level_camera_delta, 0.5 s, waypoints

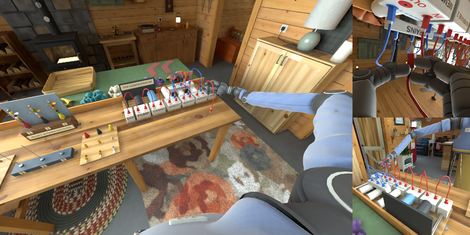R 237 580 941, -89 6 46, -45 14 -88, 2, tips 0 -13 160, 15 14 162, -15 9 158. Base. Head -16 46. Camera 760, 0 71 70, 100 0 0

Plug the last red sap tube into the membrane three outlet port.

R496537533475498484498t500522483i500478487m500488492 B500500499
